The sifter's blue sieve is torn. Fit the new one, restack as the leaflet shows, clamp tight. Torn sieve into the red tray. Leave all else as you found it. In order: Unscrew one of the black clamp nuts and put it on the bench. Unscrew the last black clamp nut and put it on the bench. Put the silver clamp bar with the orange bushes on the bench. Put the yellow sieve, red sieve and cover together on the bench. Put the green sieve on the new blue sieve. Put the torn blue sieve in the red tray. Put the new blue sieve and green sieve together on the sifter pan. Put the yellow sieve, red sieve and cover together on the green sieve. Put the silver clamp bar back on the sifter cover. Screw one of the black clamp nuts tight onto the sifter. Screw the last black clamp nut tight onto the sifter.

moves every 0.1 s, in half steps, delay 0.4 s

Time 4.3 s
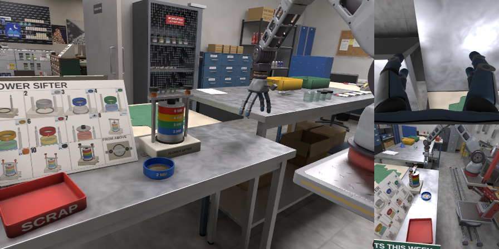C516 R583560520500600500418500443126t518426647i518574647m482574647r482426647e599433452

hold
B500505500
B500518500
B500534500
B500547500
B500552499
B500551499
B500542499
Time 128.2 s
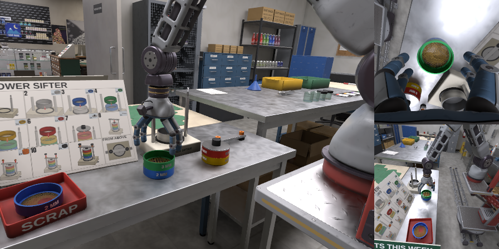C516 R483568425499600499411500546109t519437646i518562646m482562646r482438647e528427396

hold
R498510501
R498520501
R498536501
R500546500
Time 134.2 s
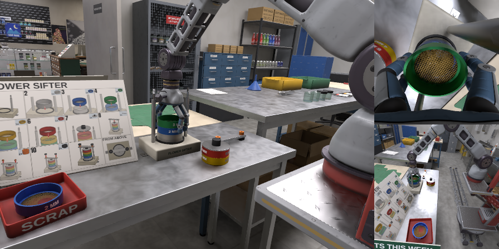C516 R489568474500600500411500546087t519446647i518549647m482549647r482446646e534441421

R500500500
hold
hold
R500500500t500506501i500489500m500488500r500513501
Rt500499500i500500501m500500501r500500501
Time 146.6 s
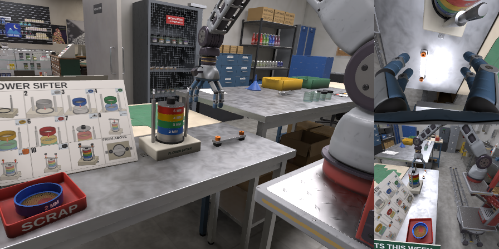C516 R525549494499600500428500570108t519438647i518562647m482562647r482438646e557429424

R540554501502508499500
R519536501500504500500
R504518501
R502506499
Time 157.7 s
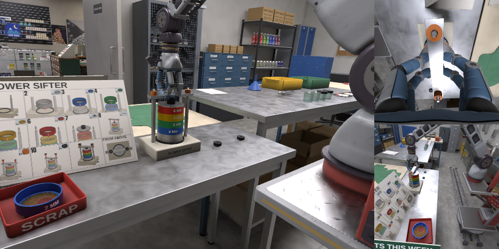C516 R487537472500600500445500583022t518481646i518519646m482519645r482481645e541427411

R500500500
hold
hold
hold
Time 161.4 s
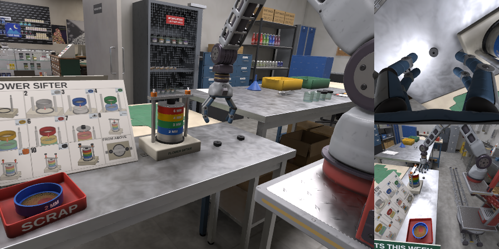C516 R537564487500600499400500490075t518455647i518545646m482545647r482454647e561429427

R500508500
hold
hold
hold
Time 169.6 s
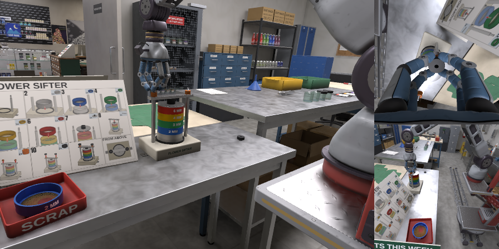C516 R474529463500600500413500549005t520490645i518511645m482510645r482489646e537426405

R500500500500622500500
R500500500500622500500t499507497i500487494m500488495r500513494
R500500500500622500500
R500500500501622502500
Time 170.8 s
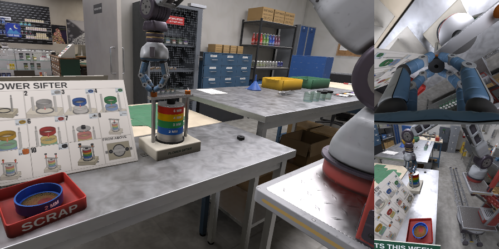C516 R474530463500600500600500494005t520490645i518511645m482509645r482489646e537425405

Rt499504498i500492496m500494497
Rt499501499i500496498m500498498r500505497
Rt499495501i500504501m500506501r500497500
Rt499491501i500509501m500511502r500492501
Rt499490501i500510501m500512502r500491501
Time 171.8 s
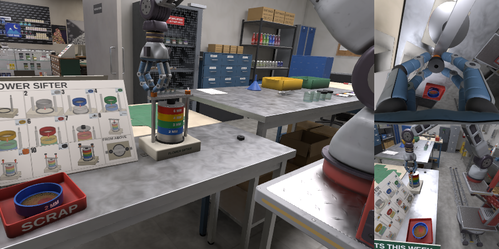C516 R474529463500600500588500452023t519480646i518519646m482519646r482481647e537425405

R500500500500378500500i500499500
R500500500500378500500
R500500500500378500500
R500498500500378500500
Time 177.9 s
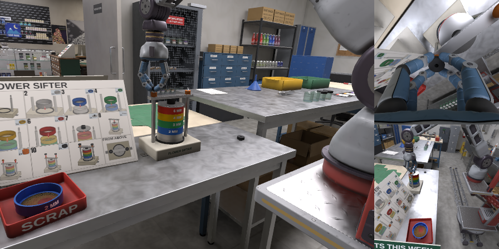C516 R474529463500600500598500482008t519488645i518513645m482511645r482489645e537426405

Rt499504498i501492497m501493497r501507497
Rt500502499i500497499m500497499r500503499
Rt500500499i500500499m500499500r500501500
Ri500501500m500501500r500500499
Rt500500499
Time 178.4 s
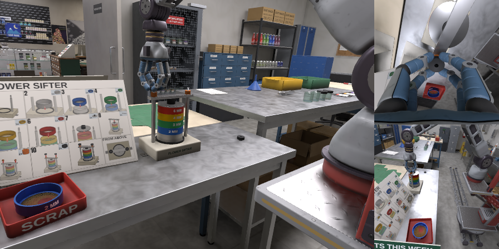C516 R474529463500600500588500452010t519487646i518513646m482512646r482487646e537426405

Rt500499500r500500499
R500500500500490500500t500497500i500502500m500503500r500498500
R500500500500450500500t500494501i500506500m500507500r500493501
R500500500500406500500t499492501i500508500m500509500r500492501
R500500500500384500500t499495501m500509500
R500500500500378500500i500502500m500503500r500498500
R500500500500378500500t500501500m500500501
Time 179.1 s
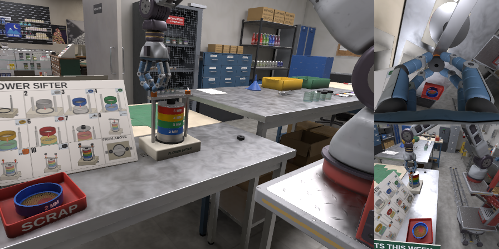C516 R474529463500600500591500459015t519484646i518515646m482514646r482485646e537426405

R500500500500378500500t500501500
R500500500500378500500
R500500500500378500500
R500500500500378500500
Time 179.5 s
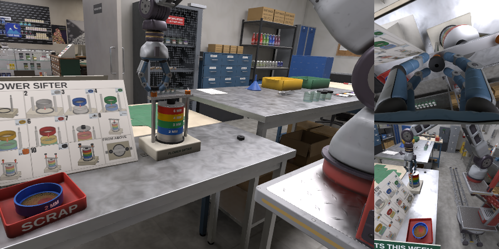C516 R474529463500600500591500541028t518478647i518522646m482522646r482479647e537426405

R500500500500378500500
R500500500500378500500
R500500500500380500500
R500500500500380500500
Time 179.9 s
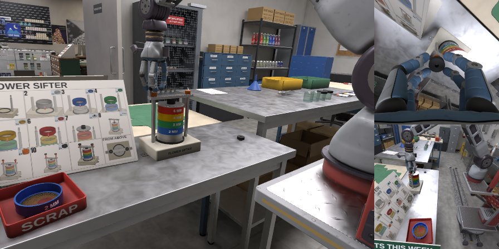C516 R474529463500600500525500597026t518479647i518521646m482521647r482479646e537425405

R500500500500378500500
R500500500499378498500
R500500500499378498500
R500500500500378500500
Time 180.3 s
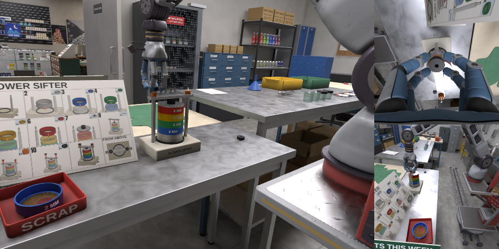C516 R474529463500600500441500580026t518479647i518521646m482521647r482479646e537425405

R500500500500378500500
R500500500500378500500
R500502500500378500500
R500500500500380500500
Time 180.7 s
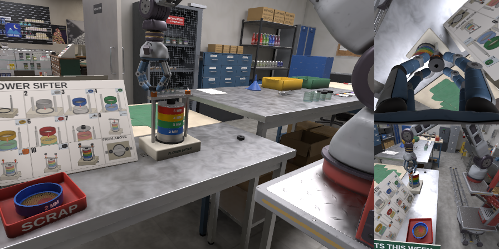C516 R474529463500600500401500515026t518479647i518521646m482521647r482479646e537425405

R500500500499380498500
R500500500500378500500
R500500500500378500500
R500500500500378500500
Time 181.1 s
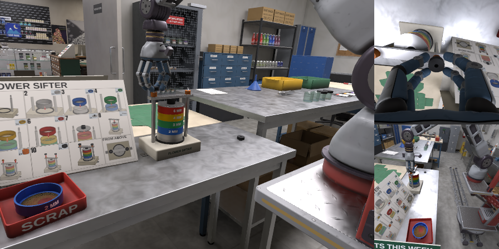C516 R474529463500600500435500424026t518479647i518521646m482521647r482479646e537425405

R499500498500386500500
R500500500500428500500
hold
R500500500500496500500
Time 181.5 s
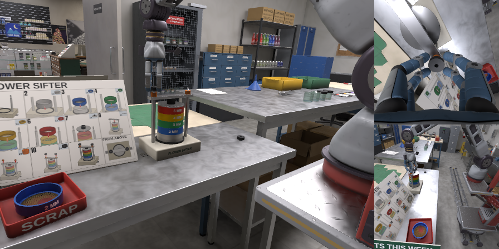C516 R474529463500600500507500400026t518479647i518521646m482521647r482479646e537426405

hold
hold
Rt500502500m500498500r500501500
Rt500505500i500496501m500495500r500505500
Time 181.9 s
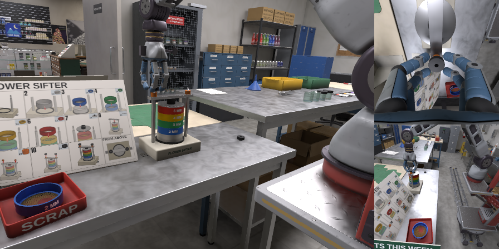C516 R474529463500600500558500418026t518479647i518521646m482521647r482479646e537426405

Ri500492501m500495500
R500500500500510500500t500505500i500496500m500495500r500505500
R500500500500550500500t501500500i500495500m500494500r500505500
R500500500500594500500t500501500i500498500m500498500r500502500
R500500500500616500500t500504498i500493498m500495498r500505498
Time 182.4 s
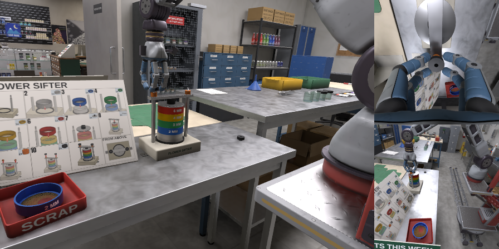C516 R474529463500600500558500418022t518482647i518520647m482518647r482481647e537425405

R500500500500622500500t500509497i500488495m500490495r500510496
R500500500500622500500t500512495i500484493m500484493r500515494
R500500500500622500500i500485493m500486494
R500500500500622500500t499510496i500485493m500486494r500514494
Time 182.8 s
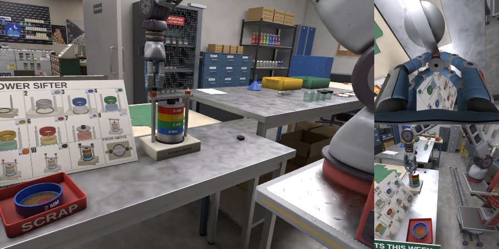C516 R474529463500600500515500401015t519483647i518515647m482514647r482485647e537425405

R502498499500622500500
R502498499500622500500i500485494
R502500499500622500500
R501500498500622500500
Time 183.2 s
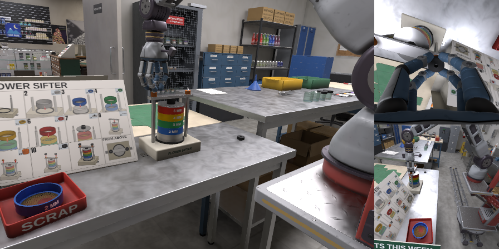C516 R474529463500600500432500426008t519487645i518511646m482511645r482488645e537426405

R501498498500622500500
R501498498500622500500
R499500498500622500500
R499500498500622500500
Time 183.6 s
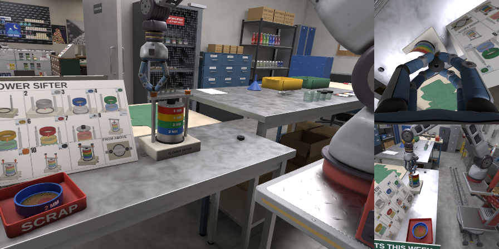C516 R474529463500600500400500507008t519488645i518511646m482511645r482488645e537426405

R499498498501622502500
R499498498501622502500
R499500498500622500500
R499500498500622500500
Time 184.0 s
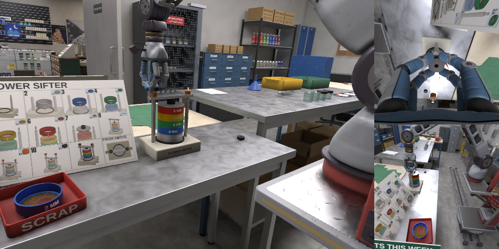C516 R474529463500600500443500582008t519488645i518511646m482511645r482488645e537426405

R499500498500622500500
R499498498500622500500
R499500498500622500500
R499500498501622502500
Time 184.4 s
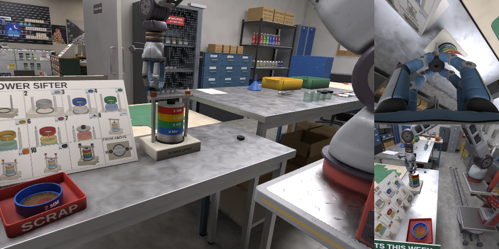C516 R474529463500600500529500596008t519488645i518512646m482511645r482489645e537426405

R499498498501622502500
R499500498500622500500
R499500498500614500500
R499498498500572500500
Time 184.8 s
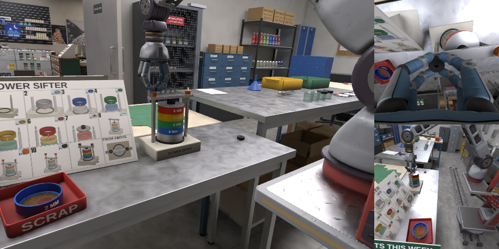C516 R474529463500600500593500537008t519488645i518512646m482511645r482489645e537426405

hold
R498500501500504500500
hold
Rt500507497i500487494m500489495r500511495
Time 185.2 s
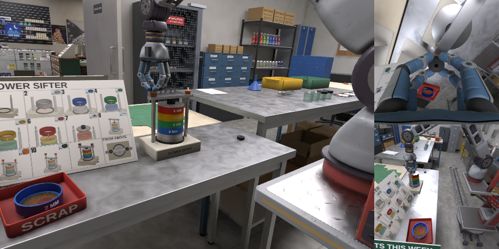C516 R474529463500600500590500456008t519488646i518511646m482511645r482488645e537425405

Rt500506498i500490496m500491497r500509497
Rt500502499i500496499m500497499r500503499
Rt499500500i500499500m500501500r500499500
R500500500t500499500i500500499
Ri500500499
Rt500499500i500501500m500500499r500499500
R500500500500490500500t499497500i500503500m500503500r500497500
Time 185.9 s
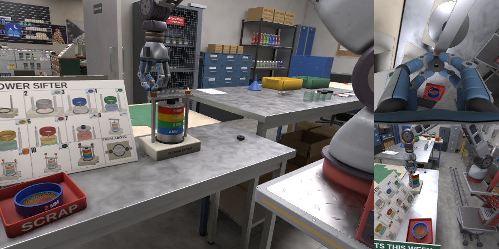C516 R474529463500600500588500452009t519487646i518513646m482512646r482488646e537426405

R500500500500448500500t499493500i500507500m500507500r500493500
R500500500500406500500t499492500i500509500m500509501r500492500
R500500500500384500500t500494500m500508501r500494501
R500500500500380500500t500499501i500502501m500503501r500497501
R500500500500378500500
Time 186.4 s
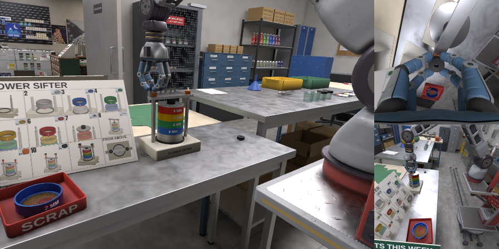C516 R474529463500600500589500455013t519485646i518514646m482513645r482486646e537426405

R500500500500378500500i500499500m500499500
R500500500500378500500r500501500
R500500500500378500500
R500500500500378500500
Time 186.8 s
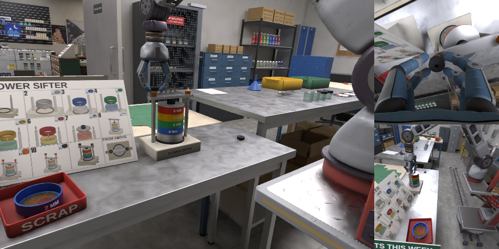C516 R474529463500600500595500530029t518478646i518522646m482522646r482479646e537425405

R500500500500378500500
R500500500500378500500
R500500500500378500500
R500500500500380500500
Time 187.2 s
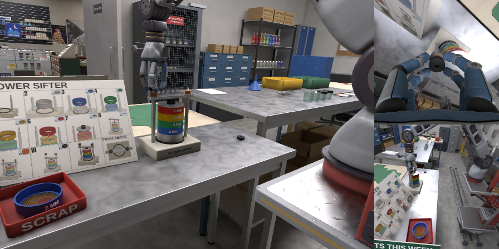C516 R474529463500600500525500597026t518479647i518521646m482521647r482479647e537425405

R500500500500380500500
R500500500500378500500
R500500500500378500500
R500500500502378499500
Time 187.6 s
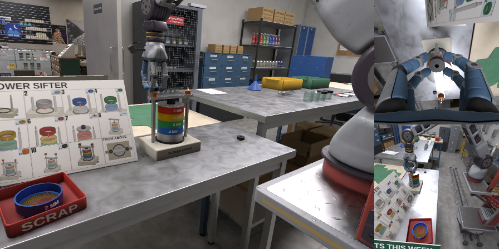C516 R474529463499600500440500580026t518479647i518521646m482521646r482479647e537425405

R500500500502378499500
R500500500499378498500
R500500500499378498500
R500500500500378500500
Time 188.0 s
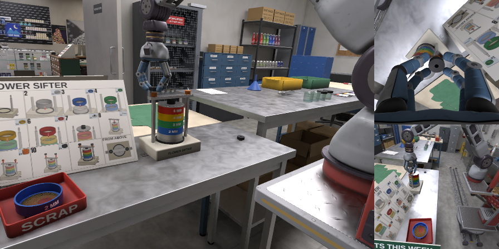C516 R474529463499600500401499515026t518479647i518521646m482521646r482479647e537425405

R500498500500378500500
R500500500500380500500
R500500500500380500500
R500500500500378500500
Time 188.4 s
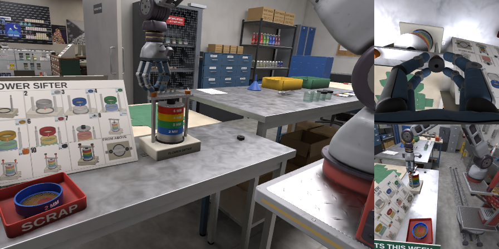C516 R474529463500600500427500432026t518479647i518521646m482521646r482479647e537426405

R500500500500386500500
R500500500500428500500
R500500500500472500500
hold
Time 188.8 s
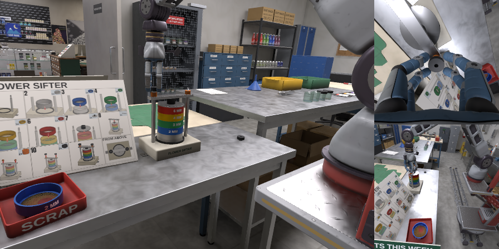C516 R474529463500600500507500400026t518479647i518521646m482521646r482479647e537426405

hold
Rt500503500i500499500m500499500r500502500
R500500500500502500500t500506500i500495500m500495500r500505500
Rt500506500
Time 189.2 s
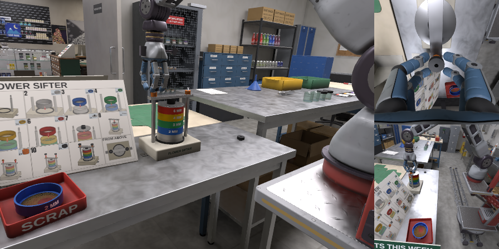C516 R474529463500600500559500419026t518479647i518521646m482521646r482479647e537426405

R500500500500510500500t500506500i500495500m500495500r500505500
R500500500500550500500t500501499i500495500m500495500r500505500
R499500498500594500500t500500499i500495500m500495500
R499500498500616500500t500505498i500496498m500496498r500504498
R500500500500622500500t500510497i500493497m500492496r500508496
